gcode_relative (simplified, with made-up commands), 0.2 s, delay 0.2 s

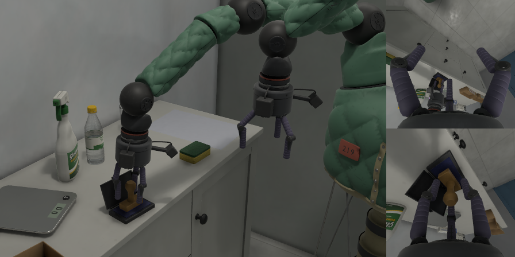R 735 -229 54, 10 -1 -100, -29 96 -4, 48. L 494 -18 208, 0 0 -100, 0 100 0, 102. Camera 1171 713 708, -50 -76 -42, -84 54 2

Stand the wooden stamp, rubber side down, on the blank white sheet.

T1 G91 G1 X-0.2 Y0.0 Z0.6
